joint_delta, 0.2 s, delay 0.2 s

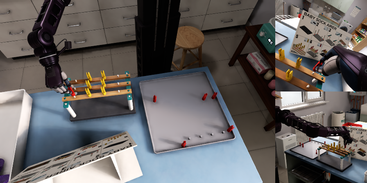R joints 110 115 -117 79 111 -45 -20, 294 -604 203, 14 23 -96, 93 -37 5, 0, tips 13 31 104, 14 47 105, 5 38 54, -9 35 48, -18 35 44. Torso joints 814. Base. Camera 768 -520 809, -50 20 -84, 42 91 -3

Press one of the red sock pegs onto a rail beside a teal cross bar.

R510501484488512500477500t501507498i501493498m500500500r500500500l501499501 B500500500
